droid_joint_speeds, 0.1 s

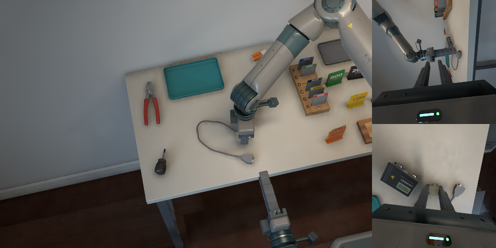R joints -38 108 10 112 94 -58 39, 452 -540 13, 0 0 -100, 19 98 0, 30. L joints 53 6 -82 101 -119 9 -97, 449 -340 132, 0 -100 0, 0 0 -100, 27. Torso joints 693. Camera 665 144 1473, -2 -47 -88, -98 20 -8

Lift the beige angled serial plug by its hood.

[0.37, -0.01, -0.07, 0.08, 0.11, -0.28, -0.05, 0.85, 0.00, 0.00, 0.00, 0.00, 0.00, 0.00, 0.00, 0.79, 0.000]
